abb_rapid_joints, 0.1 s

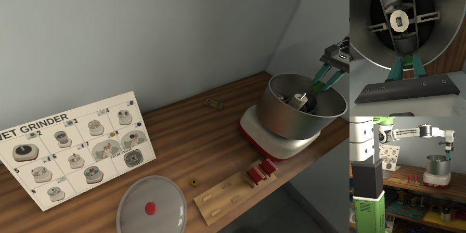R joints 111 102 -100 95 101 -79 84, 513 -552 1073, 0 0 -100, 98 -21 0, 29. Torso joints 483. Base. Camera 503 146 1401, 51 -41 -75, -63 -78 0
MoveAbsJ [110.7,101.5,-100.1,94.6,100.8,-79.3,84.1], vmax, fine, tool0;
g_MoveTo 28.9;
Set_torso [483.3];
Set_base [0.0,0.0,0.0];

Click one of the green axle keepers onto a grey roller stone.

MoveAbsJ [110.7,100.7,-101.7,94.9,99.8,-77.6,84.3], vmax, fine, tool0;
g_MoveTo 0.1;
